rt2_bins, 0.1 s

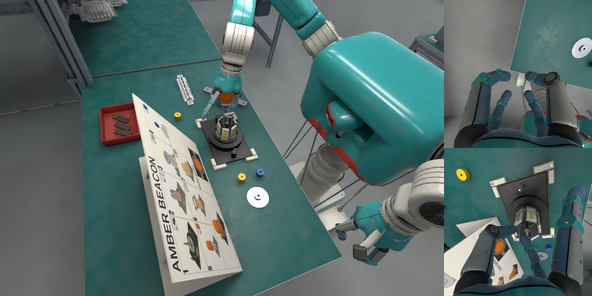R 469 -197 885, 14 6 -99, -42 91 -1, 11, tips 0 -12 123, 91 0 113, 0 13 123, -95 0 110. L 400 289 931, -1 1 -100, 81 -58 -1, 36, tips 0 25 123, 25 0 123, 0 -25 123, -25 0 123. Camera 733 271 1398, -30 -51 -81, -90 42 7

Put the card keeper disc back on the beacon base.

0 128 128 129 124 136 128 232 128 128 128 128 128 128 128 128 128 128 128 128 128 128 128 128 128 128 182 128 128 128 128 128 128 128 128 128 128 128 128
